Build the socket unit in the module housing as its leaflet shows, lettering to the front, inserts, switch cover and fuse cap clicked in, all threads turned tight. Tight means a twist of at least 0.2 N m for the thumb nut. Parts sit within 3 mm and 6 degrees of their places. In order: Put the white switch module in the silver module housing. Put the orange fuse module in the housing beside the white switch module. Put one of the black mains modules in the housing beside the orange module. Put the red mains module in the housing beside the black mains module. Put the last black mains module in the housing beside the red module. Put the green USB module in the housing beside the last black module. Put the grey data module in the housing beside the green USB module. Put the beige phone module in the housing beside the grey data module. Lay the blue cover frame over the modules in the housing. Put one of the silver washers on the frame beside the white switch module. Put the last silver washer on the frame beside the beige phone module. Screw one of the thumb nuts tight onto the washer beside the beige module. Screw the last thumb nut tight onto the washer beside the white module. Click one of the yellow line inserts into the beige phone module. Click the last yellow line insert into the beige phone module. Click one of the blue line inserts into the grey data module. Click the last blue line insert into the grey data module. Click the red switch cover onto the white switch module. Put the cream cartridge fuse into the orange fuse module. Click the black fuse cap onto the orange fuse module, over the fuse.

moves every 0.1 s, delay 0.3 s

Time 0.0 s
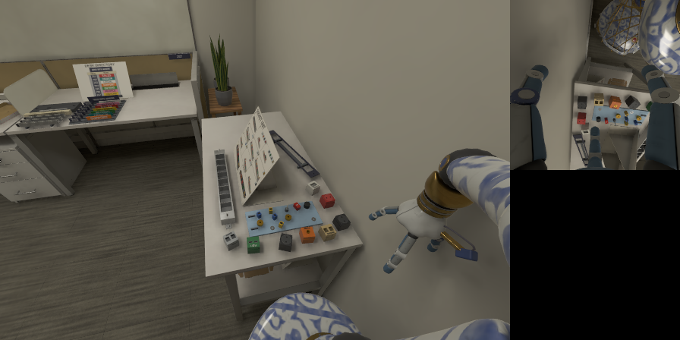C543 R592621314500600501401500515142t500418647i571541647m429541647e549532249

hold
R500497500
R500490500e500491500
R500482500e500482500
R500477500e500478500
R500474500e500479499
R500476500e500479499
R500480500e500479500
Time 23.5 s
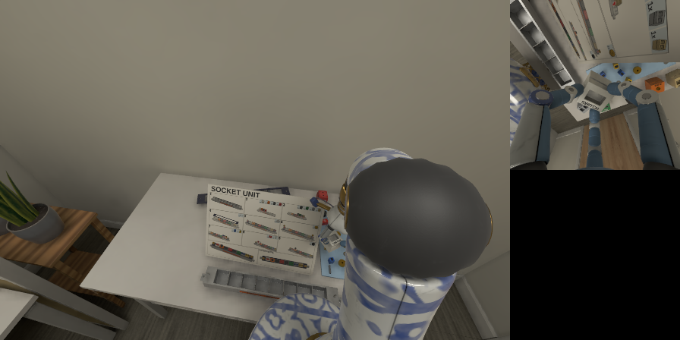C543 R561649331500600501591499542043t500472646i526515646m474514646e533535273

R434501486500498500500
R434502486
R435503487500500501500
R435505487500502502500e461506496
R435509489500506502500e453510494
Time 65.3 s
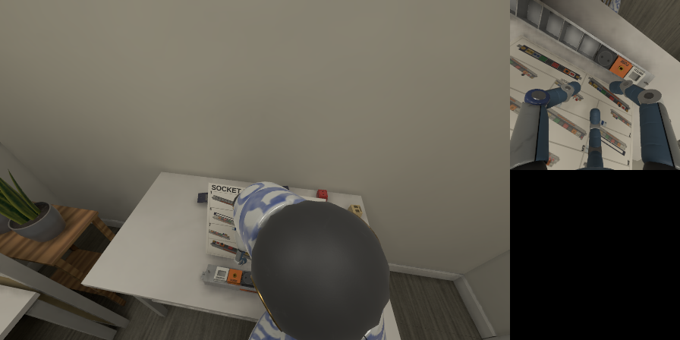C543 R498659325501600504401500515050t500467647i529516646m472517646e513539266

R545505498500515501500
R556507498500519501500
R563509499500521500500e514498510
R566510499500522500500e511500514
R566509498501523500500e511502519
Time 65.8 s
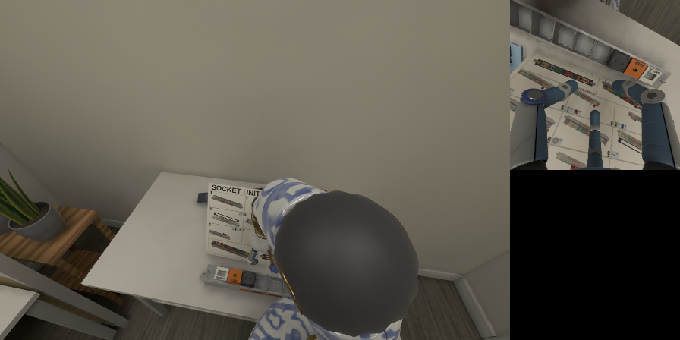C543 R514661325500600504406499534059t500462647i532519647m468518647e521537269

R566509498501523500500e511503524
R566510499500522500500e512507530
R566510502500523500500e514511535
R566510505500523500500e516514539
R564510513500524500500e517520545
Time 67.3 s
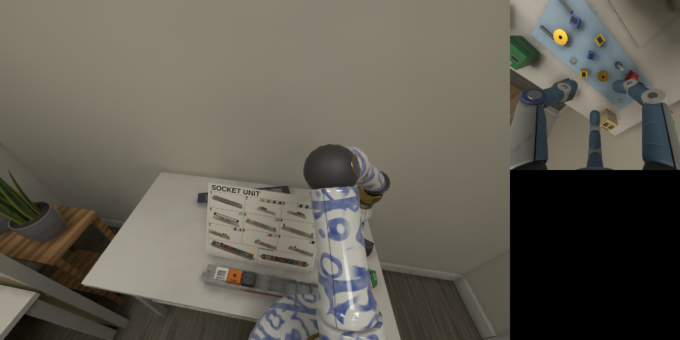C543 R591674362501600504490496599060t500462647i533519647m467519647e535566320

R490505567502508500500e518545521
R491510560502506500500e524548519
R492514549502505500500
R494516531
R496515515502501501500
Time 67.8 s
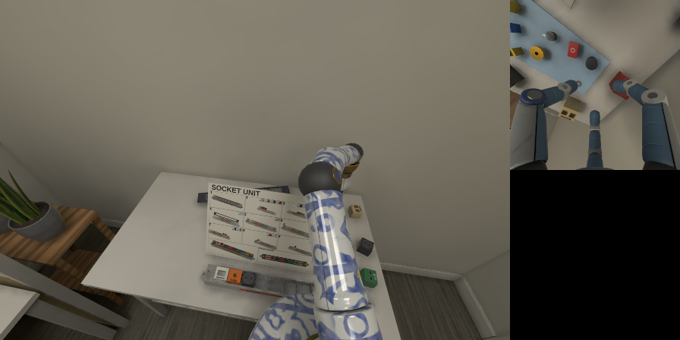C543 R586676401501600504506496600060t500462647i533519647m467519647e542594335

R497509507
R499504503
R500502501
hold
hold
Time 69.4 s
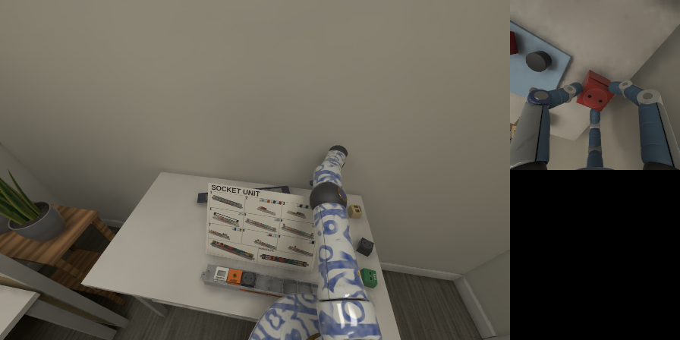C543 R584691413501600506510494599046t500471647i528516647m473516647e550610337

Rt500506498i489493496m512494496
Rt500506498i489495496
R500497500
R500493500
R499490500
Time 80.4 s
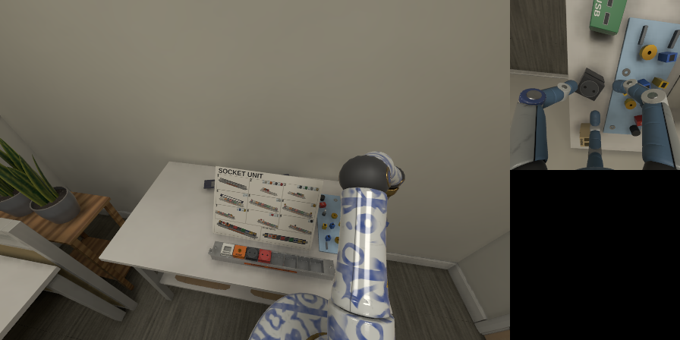C543 R614682369499600499416500554060t500462646i533519647m467519647e559577326

hold
hold
hold
hold
R500507498501500500500t500504500i496497500m504497500
R500514496502500500500
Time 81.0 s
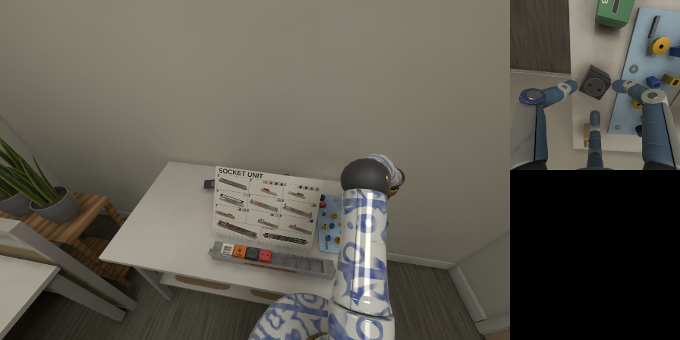C543 R615684371500600500416500555060t500462646i533519647m467519647e560579327

R500515496t500504500i496497500m504497500
R500513499t500504500i496498500m505498500
R500508500t500504500i496498500m505498500
Rt500504500i496498500m505498500
Rt500504501i500501500m500500499
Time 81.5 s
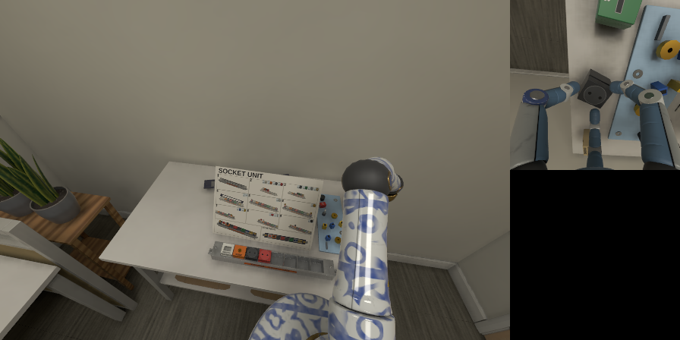C543 R615690370500600501416499555050t500467646i528516647m472516647e562581328

Rt500501501i500501500
Rt500502499i494497498m506497498
Rt500505497i489494496m511494497
R500499500t500506497i488493496m512493497
R500496500t500506498m511495497
R500493500i489495497
R500488500
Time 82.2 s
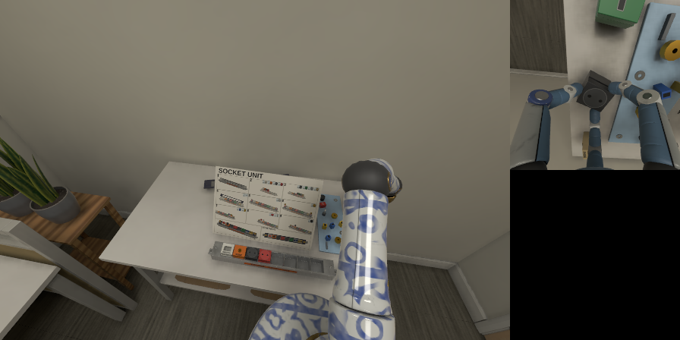C543 R615690369500600501416499555044t500471646i527515646m474514646e562581328

R500481500
R498469499
R493458497500499500500e487477490
R480454492499497501500
R466456487499495501500
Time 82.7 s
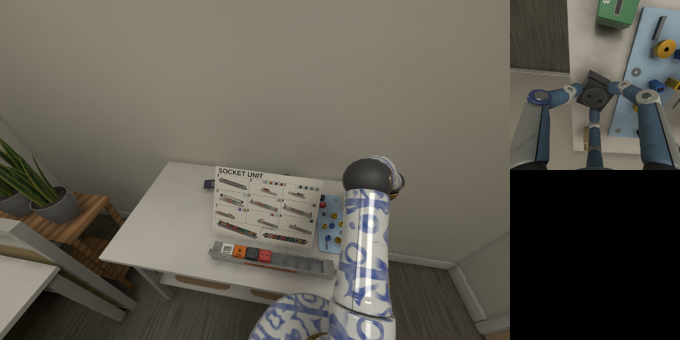C543 R616685369500600502416499555043t500471646i527514647m474514646e561578326

R453468482499494500500
R444482479499493500500
R440491478499492500500e465472472
R439495477499492501500e467476472
R438497476499492501500
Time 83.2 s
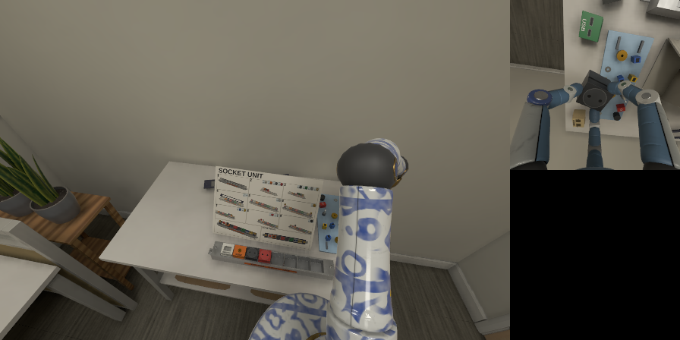C543 R602664364500600502413499549043t500471646i527514647m474514646e549560316

R438497476499492500500i489496496m511497496
R439496477498492500500
R439496478498492501500
R439497477499492501500e483488469
R440498477499492500500
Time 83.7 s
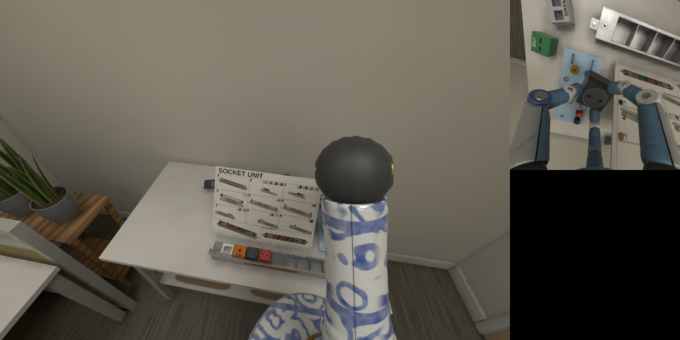C543 R569661352500600502407500536043t500471646i527514647m474514646e533546298

R440503478499492500500
R444511480499493501500
R457523484499495501500
R472531489500496501500
R486528495500498501500
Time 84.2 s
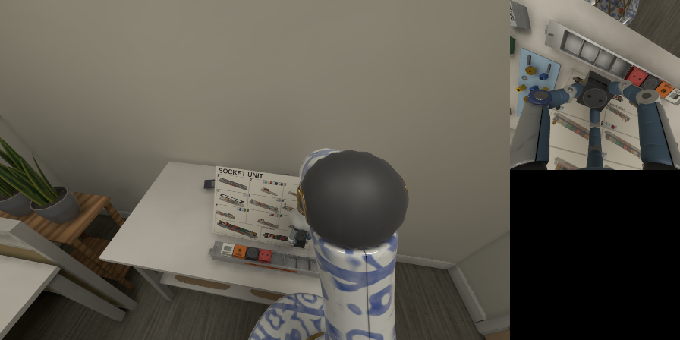C543 R536660340501600501403500522043t500471646i527514646m475514646e524540282

R496519499
R499510500
R500504500
hold
hold
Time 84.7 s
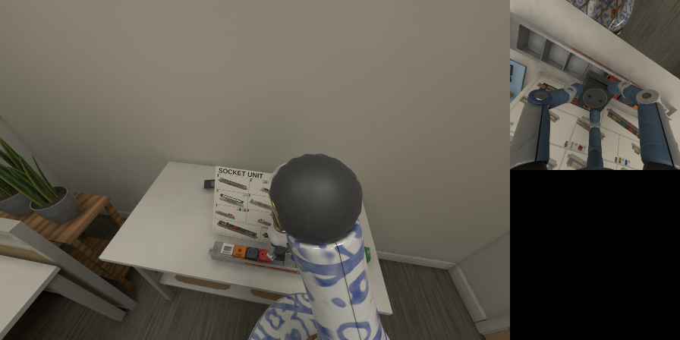C543 R522673334500600500401500517043t500471646i527514646m475515646e517544287

hold
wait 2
R501503500501500501500e498502502
R502507499501501502500i488496496m511497497
R501510499
R501512500
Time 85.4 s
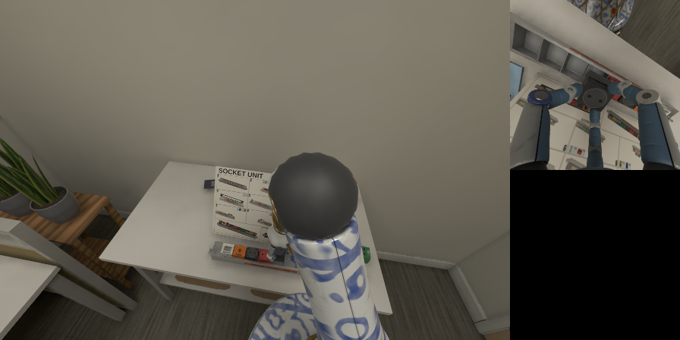C543 R522674334500600500401500517043t500471646i527514646m475515646e517544287

R500512500
R500511500
R500513500
R500515500
R500516500
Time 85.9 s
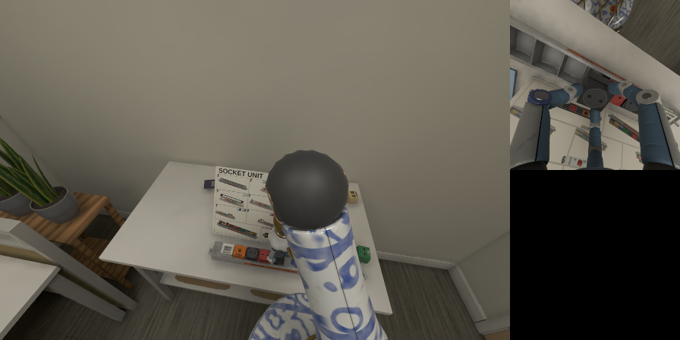C543 R523680334498600501402498518043t500472646i527515646m474515646e516547292

R500514500
R500508500
R500503500
hold
Ri488497496
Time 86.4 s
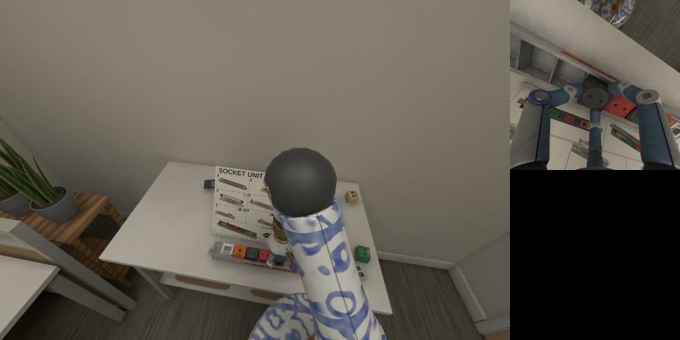C543 R523688334498600501402498518043t500472646i527515646m475515646e516551299

Rt500504499i491498498m508497498
Rt500501499i497499499m503499499
R500499500t500499500i501500500m499500500
Rt500499500i501501500m499501500
Rt500498500i501501500m498501500
Rt500497500i501501500m498502500
Rt500494500i504503500m495503500
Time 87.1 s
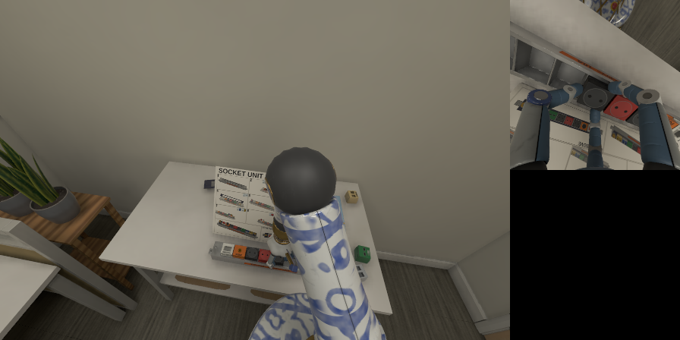C543 R523688334498600501402498518045t500471646i528515647m474515647e517551300

Rt500494501i504503500m495503500
hold
hold
Rt500499500
R500498500t500499500
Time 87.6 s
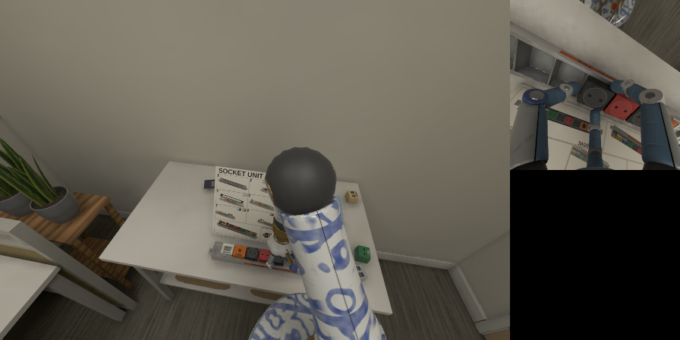C543 R523688334498600501402498518056t500465646i532518647m469518647e517551300

R500495500
R502489500500503500500
R505485500500508500500
R512485501500520500500
R519488501499531500500
R524492502499539500500e496500497
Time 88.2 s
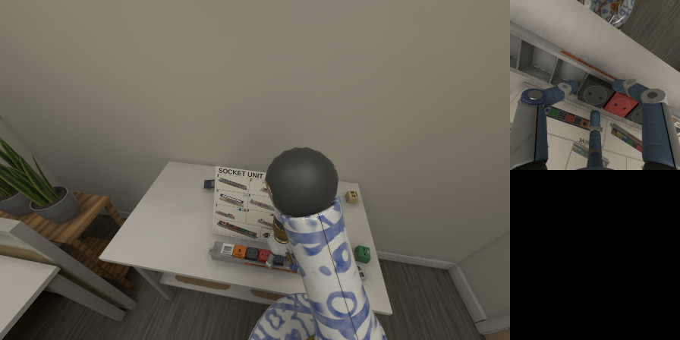C543 R523685334498600501402498521060t500462647i533519647m467519647e517549296

R526496502499543500500e495503502
R527498502499545500500e496505506
R528499502499545500500
R527500502499545500500
R527500502499545500500
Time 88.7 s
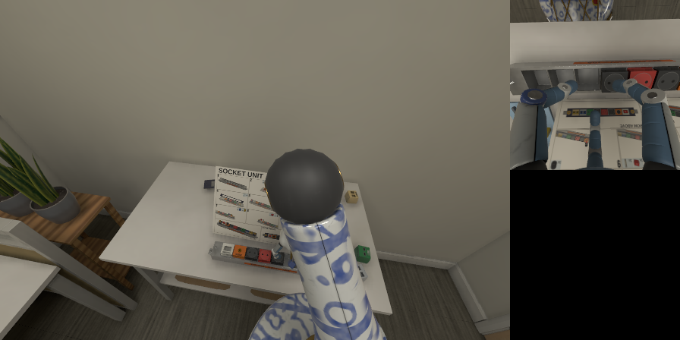C543 R533680335498600501429498571060t500462647i533519647m467519647e516548295

R528500501499545499500e495511511
R528500502499545499500e494512512
R526500502499544500500e496513514
R527501502499545500500
R527501502499545499500
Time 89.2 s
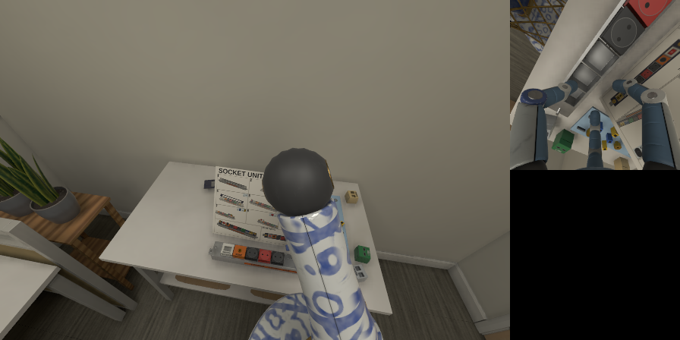C543 R548680336498600501508499600060t500462647i533519647m467519647e515552300

R527500501499545499500
R527500502500544500500e501515515
R528500502500545500500e501517517
R527500502499545499500
R527499502499545499500
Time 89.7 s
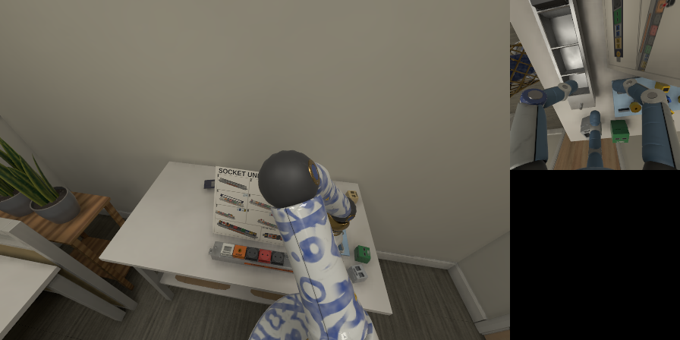C543 R563680337499600500580501560060t500462647i533519647m467519647e514559308

R527500502499545499500
R528500502500545499500e508519517
R527500502500545499500e509518516
R527500502500545499500e511517515
R527500502500544499500e512518514
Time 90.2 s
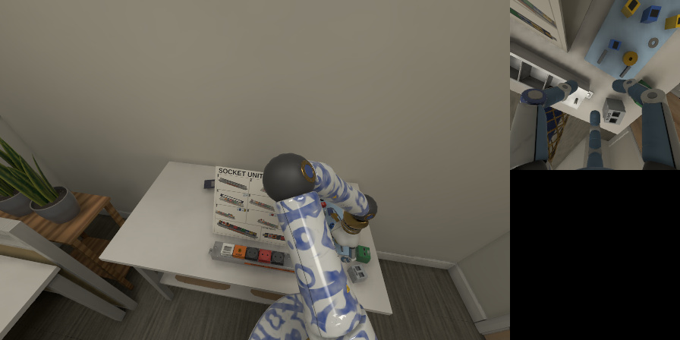C543 R578680338499600500598501478060t500462647i533519647m467519647e517568317

R527500501500545500500e514518514
R527500502500545500500
R528501502499544499500
R525503502499541499500
R521504502500536499500e513516509
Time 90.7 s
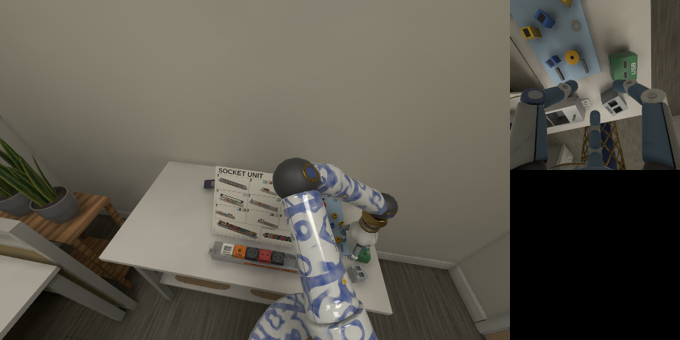C543 R593680339499600500548501412060t500462647i533519647m467519647e523578325

R515506501500526499500e509514507
R509508500500515499500e506510505
R504506500501507500500e503505503
R502503500501503500500e501502501
hold
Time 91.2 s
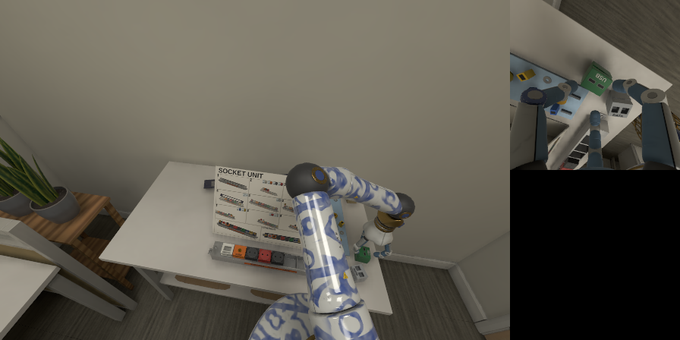C543 R605682340500600499480499402060t500462647i533519647m467519647e531586331

hold
hold
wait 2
R500506500500499499500t500505500i495498500m504497500
R501513500500498499500
R501515500t500505500i495498500m505497500
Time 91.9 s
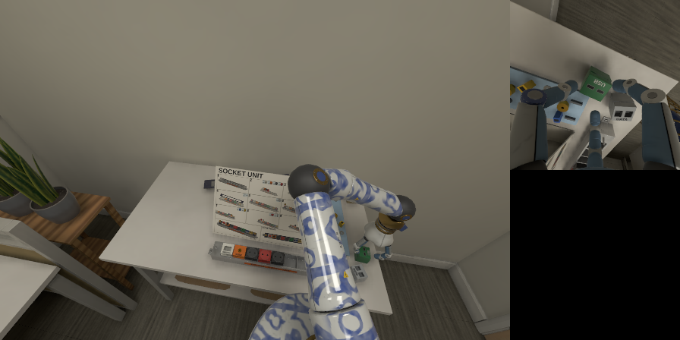C543 R607684340500600500474500404060t500462647i533519647m467519647e532588332

R501512500t500505500i495497500m505498500
R500507499t500505500i495497500m505498500
Rt500505500i499500500m505497500
R500500500t500505500m500500499
Rt500503499i494497498m505498498
